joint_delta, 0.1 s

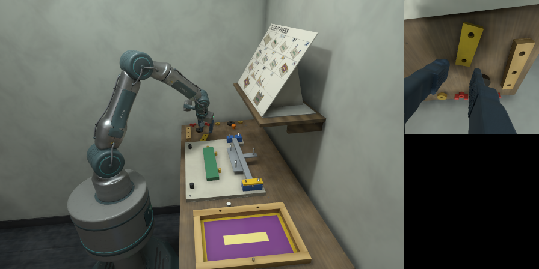R joints -33 25 107 37 37 -62, 466 388 852, 2 44 -90, -92 35 15, 37. Torso joints 23. Base. Camera 404 -854 1491, 4 88 -48, 100 -7 -6

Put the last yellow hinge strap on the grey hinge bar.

R500506499507496494500 B500500500
